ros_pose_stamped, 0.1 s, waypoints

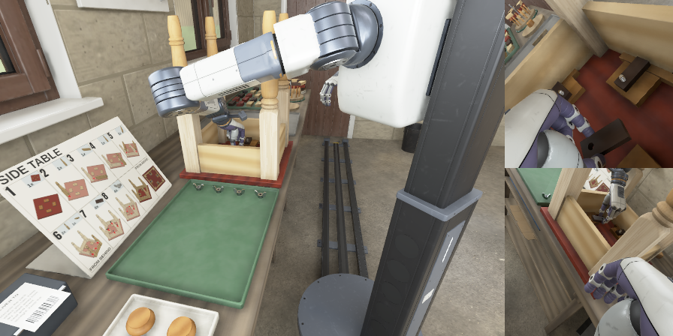R 477 -276 966, -12 7 -99, 17 98 5, 60, tips 15 9 124, 21 84 125, 4 85 126, -13 85 122, -28 87 109. L 543 187 843, 0 0 -100, -49 87 0, 11, tips 16 -29 124, 16 -65 125, 7 -45 63, -10 -43 56, -22 -42 51. Base. Camera -342 644 1284, 76 -45 -47, -52 -85 -3
right_pose: {position: {x: 0.4768, y: -0.2765, z: 0.9655}, orientation: {x: -0.083, y: -0.994, z: -0.031, w: 0.064}}
right_gripper: {position: 0.0599}
right_thumb: {thumb_x: 0.0151, thumb_y: 0.0093, thumb_z: 0.1244}
right_index: {index_x: 0.0209, index_y: 0.0840, index_z: 0.1249}
right_middle: {middle_x: 0.0039, middle_y: 0.0845, middle_z: 0.1258}
right_ring: {ring_x: -0.0127, ring_y: 0.0852, ring_z: 0.1215}
right_little: {little_x: -0.0278, little_y: 0.0867, little_z: 0.1093}
left_pose: {position: {x: 0.5435, y: 0.1872, z: 0.8429}, orientation: {x: 0.253, y: -0.967, z: -0.001, w: 0.002}}
left_gripper: {position: 0.0110}
left_thumb: {thumb_x: 0.0157, thumb_y: -0.0291, thumb_z: 0.1241}
left_index: {index_x: 0.0157, index_y: -0.0654, index_z: 0.1251}
left_middle: {middle_x: 0.0067, middle_y: -0.0447, middle_z: 0.0630}
left_ring: {ring_x: -0.0100, ring_y: -0.0431, ring_z: 0.0561}
left_little: {little_x: -0.0220, little_y: -0.0420, little_z: 0.0507}
base: {forward: 0.0000, left: 0.0000, turn_left: 0.000}

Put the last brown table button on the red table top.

right_pose: {position: {x: 0.4771, y: -0.2765, z: 0.9650}, orientation: {x: -0.082, y: -0.994, z: -0.034, w: 0.065}}
right_gripper: {position: 0.0609}
right_thumb: {thumb_x: 0.0151, thumb_y: 0.0089, thumb_z: 0.1244}
right_index: {index_x: 0.0209, index_y: 0.0842, index_z: 0.1249}
right_middle: {middle_x: 0.0043, middle_y: 0.0853, middle_z: 0.1259}
right_ring: {ring_x: -0.0128, ring_y: 0.0858, ring_z: 0.1215}
right_little: {little_x: -0.0279, little_y: 0.0866, little_z: 0.1094}
left_pose: {position: {x: 0.5272, y: 0.2047, z: 0.8416}, orientation: {x: 0.255, y: -0.967, z: 0.001, w: 0.000}}
left_gripper: {position: 0.0000}
left_thumb: {thumb_x: 0.0160, thumb_y: -0.0383, thumb_z: 0.1211}
left_index: {index_x: 0.0163, index_y: -0.0568, index_z: 0.1223}
left_middle: {middle_x: 0.0067, middle_y: -0.0442, middle_z: 0.0636}
left_ring: {ring_x: -0.0102, ring_y: -0.0429, ring_z: 0.0560}
left_little: {little_x: -0.0215, little_y: -0.0416, little_z: 0.0510}
base: {forward: 0.0002, left: -0.0003, turn_left: 0.000}
